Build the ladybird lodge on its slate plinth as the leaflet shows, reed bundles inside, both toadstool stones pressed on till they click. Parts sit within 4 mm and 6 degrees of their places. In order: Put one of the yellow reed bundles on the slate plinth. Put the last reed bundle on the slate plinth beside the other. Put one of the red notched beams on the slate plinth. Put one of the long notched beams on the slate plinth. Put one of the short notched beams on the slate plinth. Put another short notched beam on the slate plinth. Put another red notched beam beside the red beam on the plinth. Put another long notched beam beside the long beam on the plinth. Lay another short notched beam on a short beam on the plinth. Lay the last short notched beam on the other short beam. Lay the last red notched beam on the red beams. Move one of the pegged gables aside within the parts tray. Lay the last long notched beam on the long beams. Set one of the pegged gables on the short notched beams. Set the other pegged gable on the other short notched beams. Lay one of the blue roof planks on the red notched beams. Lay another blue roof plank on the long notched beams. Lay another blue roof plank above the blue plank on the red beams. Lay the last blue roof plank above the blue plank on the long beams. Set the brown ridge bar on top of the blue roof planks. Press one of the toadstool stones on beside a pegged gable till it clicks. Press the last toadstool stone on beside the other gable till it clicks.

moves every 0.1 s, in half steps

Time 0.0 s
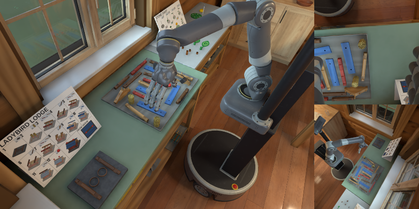C549 R517675421500600500437500422152t500408676i530590678m500590678r470590678e608588456

Rt500501500i500499500m500499500r500499500
R502492501t500509500i500491500m500491500r500491500
R503482502t500512500i500488500m500488500r500488500
R513472520500502500500t500511499i500489499m500489499r500489499
R526466542500504500500t500508499i500490499m500490499r500490499
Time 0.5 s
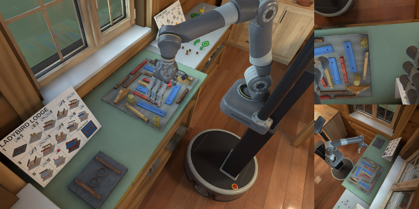C549 R519671424500600500436500423134t500420676i530577678m500577678r470577678e610587457

R543474570500510500500t500507500i500489500m500489500r500489500
R557490593500516500500t500506500i500488500m500488500r500488500
R565508607500522500500t500507500i500488500m500488500r500488500
R568524609501524498500t500507499i500488500m500488500r500488500
R567536608500524497500t500508499i500488500m500488500r500488500
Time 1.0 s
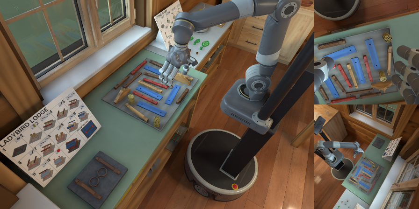C549 R535672451499600500424499435106t500429676i530559678m500559678r470559678e630581458

R563546603500524497500t500509499i500488500m500488500r500488500
R555550587501520498500t500510500i500488500m500488500r500488500
R542550564503514500500t500510500i500488500m500488500r500488500
R524544541503508500500t500511500i500488500m500488500r500488500
R512534521t500511500i500489500m500489500r500489500
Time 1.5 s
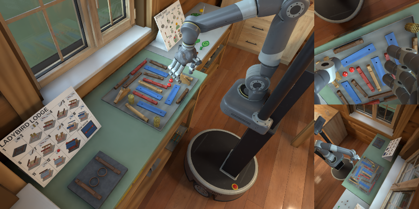C549 R547685469500600500415500447075t500443676i530542678m500542678r470542678e639580458

R506520509t500511500i500495500m500495500r500495500
R502506501500500500500t500512500i500496500m500496500r500496500
R501500498t500512500
R500500500t500512500
Rt500506499i500495499m500495499r500495499
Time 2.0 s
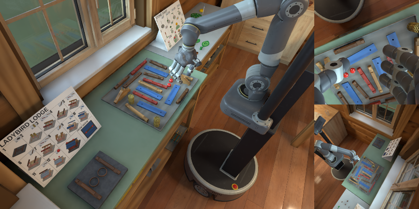C549 R547687470500600500415500447054t500459676i530536678m500536678r470536678e638580458

Rt500503500i500499500m500499500r500499500
Rt500505500i500497500m500497500r500497500
Rt500502500i500501500m500501500r500501500 B499500503
Rt500505500i500498500m500498500r500498500 B495500510
Rt500500501i500502500m500502500r500502500 B490500519
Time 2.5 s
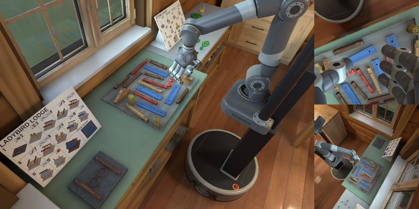C549 R547687467500600500416500445047t500463676i530534678m500534678r470534678e639580457

B485500529
Rt500499500 B480499539
R501500498 B475499547
B472499553
R501498498 B468498561
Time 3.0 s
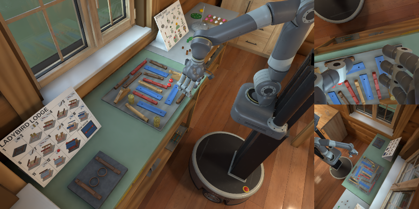C549 R557687440500600500427500432049t500463676i530536678m500536678r470536678e647580448

B465498568
R502500497 B462498571
B461497575
B459497579
B458497578
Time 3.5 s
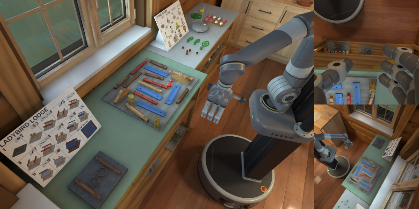C549 R581687401500600500449500414049t500463676i530536678m500536678r470536678e665581434

R502498501 B458497578
B459497578
B460497577
B462497573
B464497568
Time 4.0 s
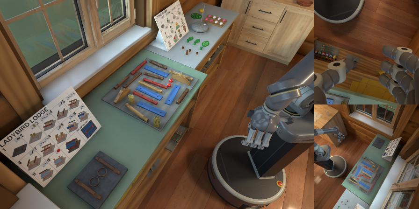C549 R618687369500600500477500403049t500463676i530536678m500536678r470536678e688580425

B467498562
B470498555
B474498549
R499500502 B478498541
B483499531
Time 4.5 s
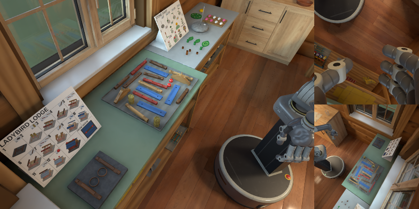C549 R646686355500600500496500400049t500463676i530536678m500536678r470536678e706580423

B488499521
B493499514
R497500500
hold
hold
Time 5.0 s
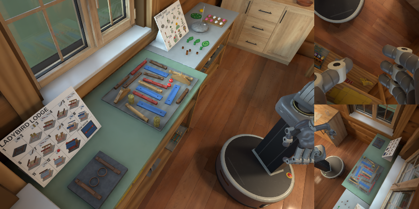C549 R650687354500600500499500400049t500463676i530536678m500536678r470536678e709580424

hold
B500500500
B503500498
B511500495
B521500493
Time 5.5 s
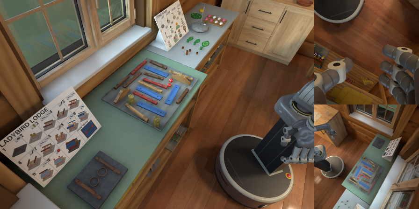C549 R646686354500600500497500400049t500463676i530536678m500536678r470536678e707580423

B531500491
B539500489
B547500485
B554499480
B560499477
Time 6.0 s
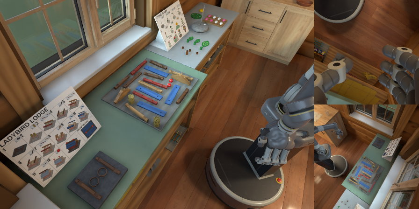C549 R617686352500600500491500400049t500463676i530536678m500536678r470536678e685580418

B564499476
R499500502 B566499474
R499500502 B567499473
B568499473
B566499473
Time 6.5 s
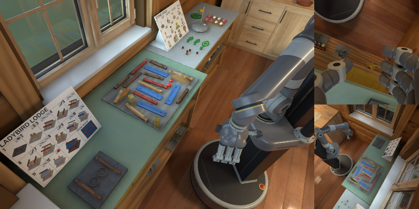C549 R574687354500600500481500402049t500463676i530536678m500536678r470536678e648580413

B562499474
B557499476
B551499479
B544499482
B536499486
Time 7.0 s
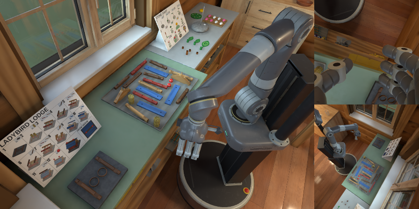C549 R540687359500600500473500404049t500463676i530536678m500536678r470536678e618580412

B527500490
B518500494
hold
B501500492
B499500482
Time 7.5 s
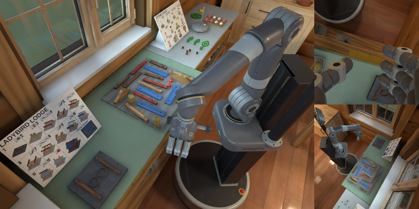C549 R533686361500600500471500404049t500463676i530536678m500536678r470536678e609581412

B500500468
B500500456
R499500502 B500500446
B500500438
B500500431
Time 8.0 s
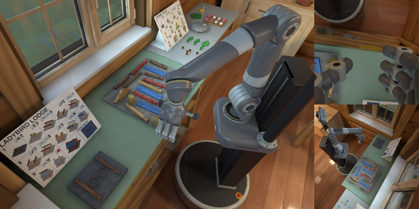C549 R524686381500600500453500412049t500463676i530536678m500536678r470536678e609580416

R499500502 B500500427
B500500426
B500500426
B499500429
B499500435
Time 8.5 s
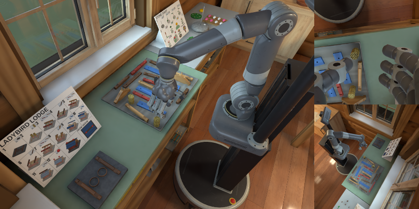C549 R518687412500600500430500428049t500463676i530536678m500536678r470536678e609580422

B500500443
B500500452
B500500463
B500500476
R501500498 B500500489
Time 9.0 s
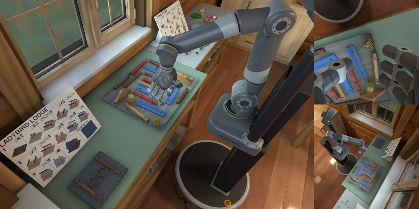C549 R519686429500600500421500439049t500463676i530536678m500536678r470536678e610580425

R500500497
hold
hold
hold
R498488503
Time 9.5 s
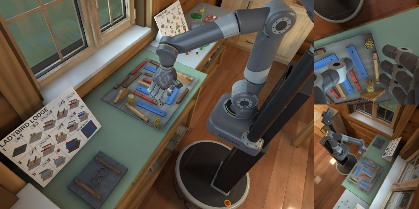C549 R519686428500600500421500439049t500463676i530536678m500536678r470536678e610580425

R490478510
R472484527502502501500
R454502548503504500500
R432526567506508502500
R418548579509512504500
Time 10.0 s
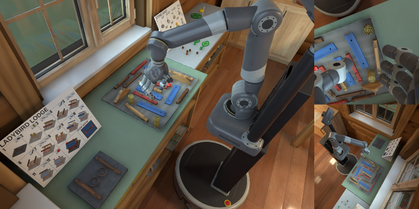C549 R506687440499600503418501443049t500463676i530536678m500536678r470536678e601582429

R416564585511514506500
R415574586512516507500
R417580583513518510500
R418586579513518510500
R422590577513516510500
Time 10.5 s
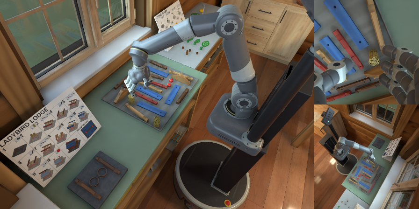C549 R483709463496599514410502457049t500463676i530536678m500536678r470536678e574592439

R426590572510514510500
R439584557508510509500
R457572543507508508500
R474554525505504506500
R487534510
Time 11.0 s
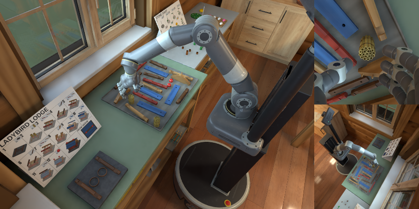C549 R471728476493598520407501464049t500463676i530536678m500536678r470536678e556605445

R496514502
hold
R500500500
hold
R500502500
R501510498
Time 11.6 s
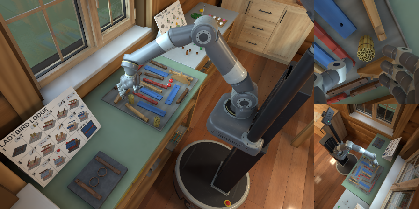C549 R470729476492598520407500464049t500463676i530536678m500536678r470536678e556606445

R501522498
R500536500
R500546500
R500540500
R503526500
